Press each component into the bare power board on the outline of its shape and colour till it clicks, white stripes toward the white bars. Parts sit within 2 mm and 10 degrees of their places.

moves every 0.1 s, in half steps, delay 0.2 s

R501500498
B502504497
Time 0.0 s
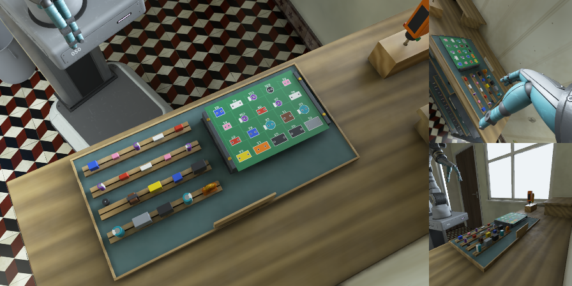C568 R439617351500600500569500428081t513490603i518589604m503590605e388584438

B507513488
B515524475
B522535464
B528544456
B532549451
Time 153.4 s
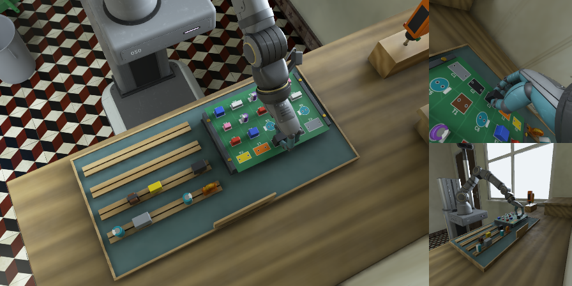C568 R538682330500600498543498410011t512527604i520550605m506551604e490597411

Rt500499500i500502500m500501500
R496496499500502500500t500499500m500502500
R493474496500506500500
R486446491500516500500t500499500
R464420476500534498500
R441412459500554498500t500497500i500503500m500502500
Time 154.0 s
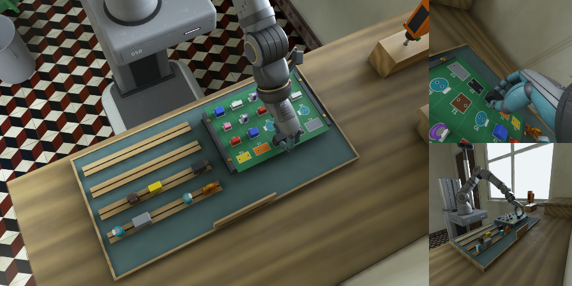C568 R538681329499600498542499409017t512524604i520553605m505554604e489596412

R414426443502566498500i500504500m500503500
R396448431502572500500t501497501m500503501
R385474425500572500500
R379494422500572500500i500501501m500502501e537542469
R379512422500572500500i500501500e538550453
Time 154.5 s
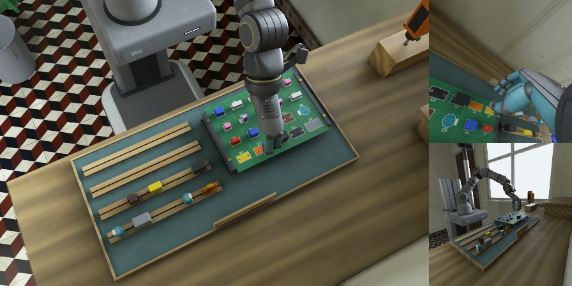C568 R525666321500600500507500400023t512521604i520557605m505556604e490596416

R381522422500572500500
R388532428500568500500
R399538436500562500500
R419538448500546500500
R439536461500528500500
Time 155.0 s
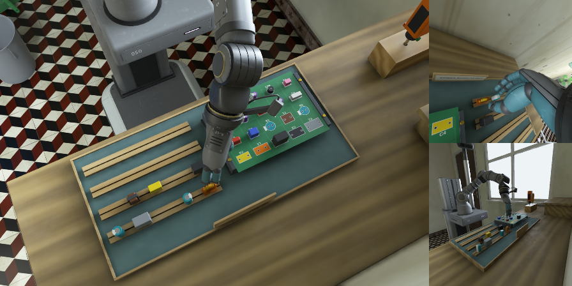C568 R500668305500600500457500410025t513520605i520558605m505558605e497606406

R462530476500514500500
R478524487
R491516496
R496510499
R498506500
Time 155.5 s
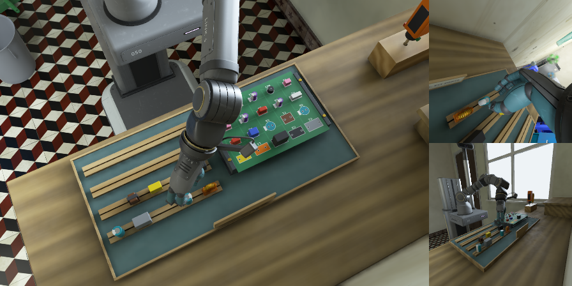C568 R488675298500600501438501421025t513520605i520558605m505558605e498613397

hold
hold
hold
R498512498500508500500
R496524497500514500500
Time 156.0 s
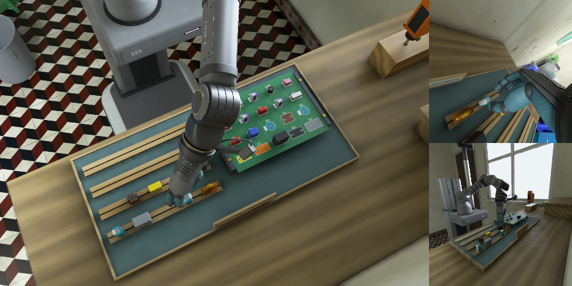C568 R488676297500600500438500421025t513520605i520558605m505558605e498614396

R496538497500516500500
R498544500500512500500
R498542500
R498532500t500504500i500499501m500497500
R498520500t500506500i500496501m500495500
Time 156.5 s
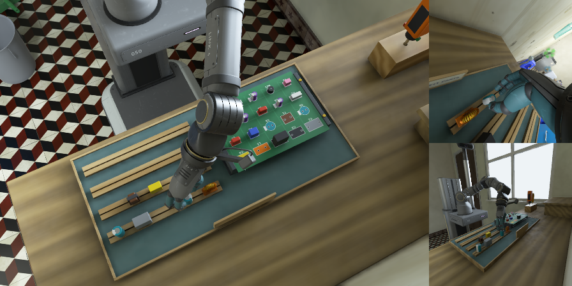C568 R488683297500600500432500427025t513520605i520558605m505558605e500618395

R498512500t500506500m500495500
Rt500506500i500493500m500494500
Rt500505500i500493500m500494500
R500500500t500500499i500493499m500499499
R500498500t500505498i500497498m500498498
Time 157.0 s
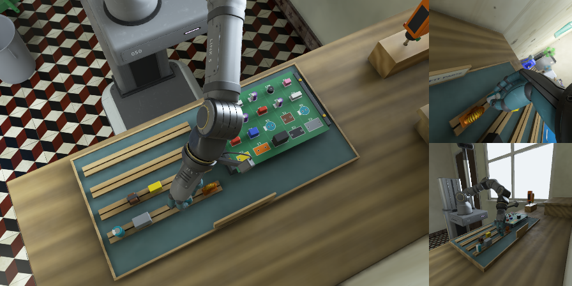C568 R488686297500600500432500427014t513526605i520553606m505553606e500620394

R500494500t501512497i499496498m500496498
R500484500500498500500t501513496
R504464503500488500500
R509448508500472500500t501510497i499495498m500495498
R517442516500446500500i499494498
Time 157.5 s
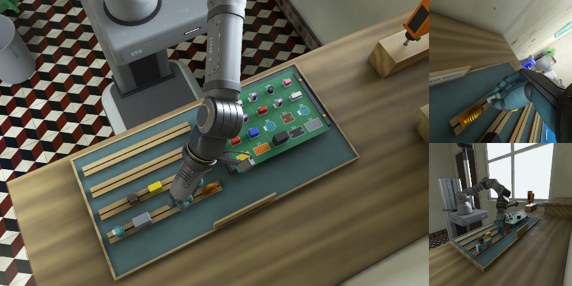C568 R488685297500600500432500427012t513527604i520552606m505552606e500619394

R525448526500424500500
R534456534500408500500
R541466539500402498500t502511496m499494497
R544474542500400498500t502513496i499493498m499493497
R546478542500400498500t502514496
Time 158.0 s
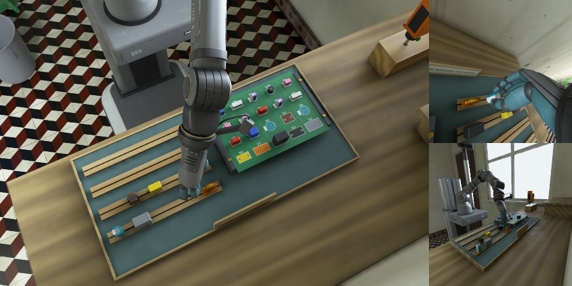C568 R493675302500600501472501404012t513527604i520551605m506552605e493604401

R548482543498400500500
R548482543498398500500e403464484
R550484545498398500500
R550488545500398498500
R550494545500398498500
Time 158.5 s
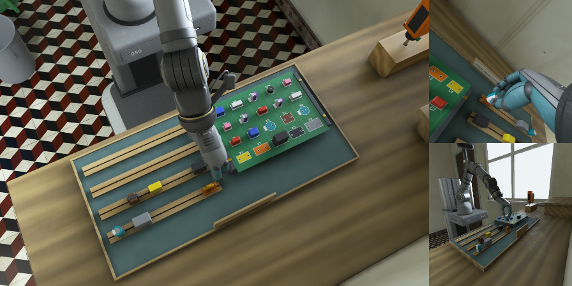C568 R502671311499600501542501409011t513528604i521551606m505552605e471589401

R550498543501398496500
R550502543501398496500
R550504543503400496500
R550506545502400498500
R550508547502400498500
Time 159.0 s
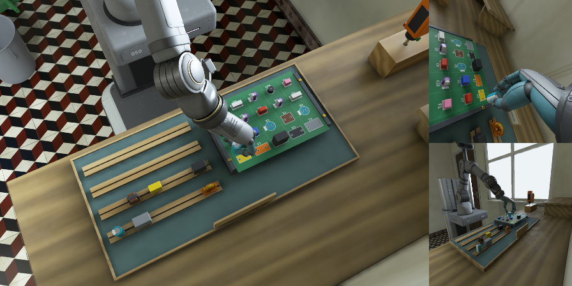C568 R513670321500600500592500461011t513528604i521551606m505552605e463589395

R548510545500398498500
R548512545500400498500
R546514544500400500500i498492497e542556454
R546516544500404500500
R544518542500420500500
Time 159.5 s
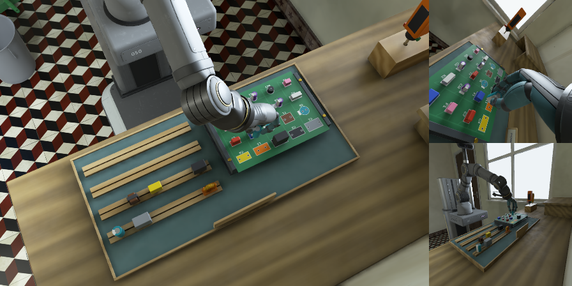C568 R524672330500600500595500533011t513528604i521551606m505552605e466597385

R539522537502442500500
R527522526502468500500
R515520515t501510497i499495498m500495498
R507514507
R502510502
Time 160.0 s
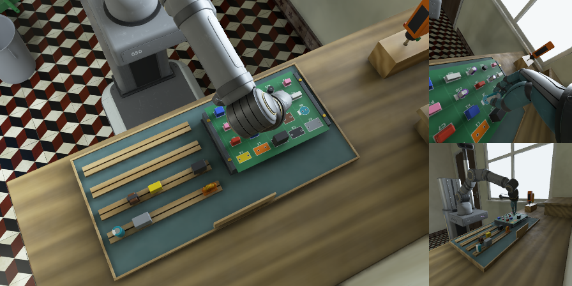C568 R532676338500600500570500572011t513528605i520551605m505552605e474607379

R500506500
hold
hold
hold
R498502498500498500500
R498506498
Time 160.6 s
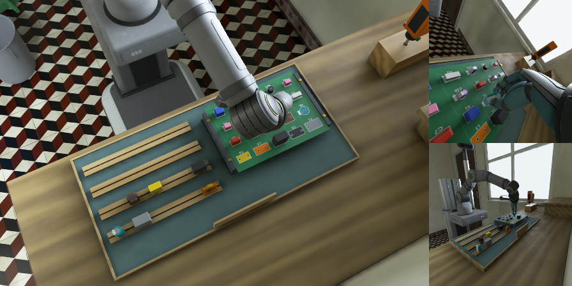C568 R533678338500600501569500572012t513527605i520551605m505552605e475608378

R498510498
R500510498
R500510498
R500508500
R498506500
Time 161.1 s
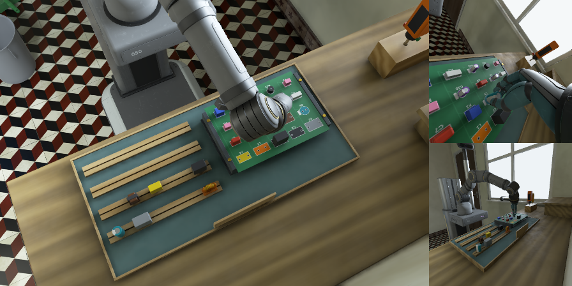C568 R533680338500600501568500573012t513527605i520551605m505552605e475609378

hold
hold
R498506500t500512496i498493498m500494498
R498510500t501519493i498490497m500491497
R498518500t502522491i498488496m500490496
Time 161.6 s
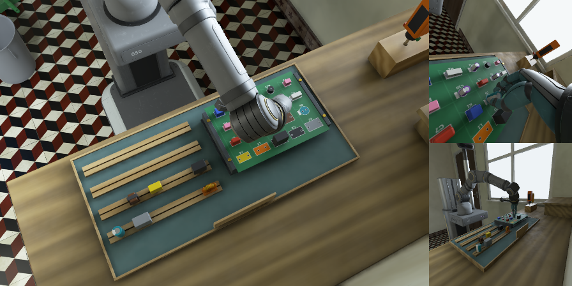C568 R533681338500600501568500573012t513527605i520551605m505552605e475609377

R498526500t503525489i498487495m500488494
R498526500500500500500t503527488i497486495m499487494
Rt503528487i497485495m499486494
hold
Ri498486494
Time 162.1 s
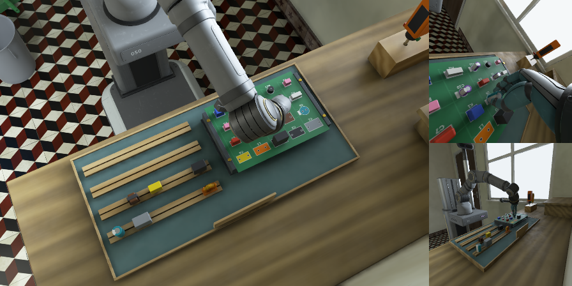C568 R533682338501600500569499573010t513528604i520551605m505552604e475609377

hold
hold
R498510498t502515495i498493498m500493497
R498500500t501500500i500500501m500499500
R498498500t500499500i500501500m500501500
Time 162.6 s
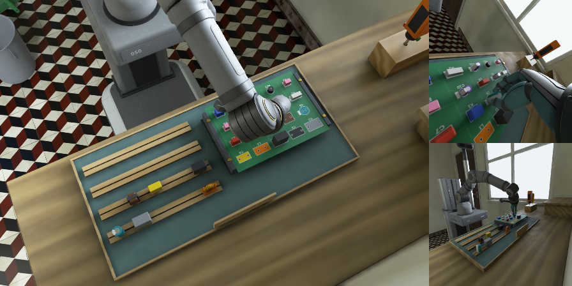C568 R533682338501600500569499573010t512528604i521550605m505552605e475609377

Rt500499500i500501500m500502500
Rt500499500i499502500m500502500
R498496498t500498500i499503500m500503500
R496474497500506500500t500497500i500504500m500504500
R491448494500516500500m500503500
R472418486500538500500i500501500m499500500
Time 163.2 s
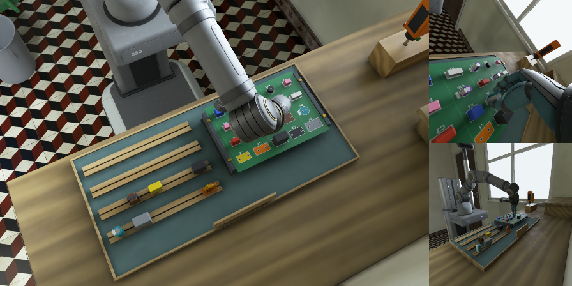C568 R532681338500600500569500573016t512525604i520553606m506555605e475609377

R452404474500558500500t500497500i500502500m499500500
R427412460500572500500t500496500i500503500m500502500
R406430450500578500500
R392454441500582500500
R384474437500582500500i499501500
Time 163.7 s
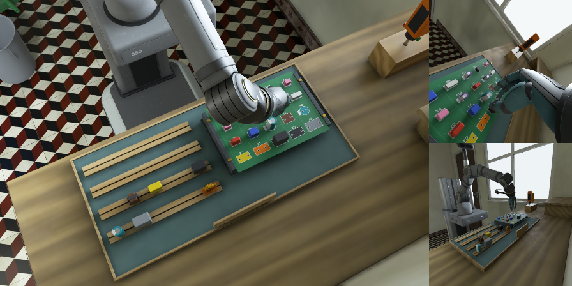C568 R526667334500600500586500550024t512521604i521557606m505557605e468598384

R381492435500582500500
R381504435500582500500
R381514435500582500500
R381522435500582500500
R383528435500580500500
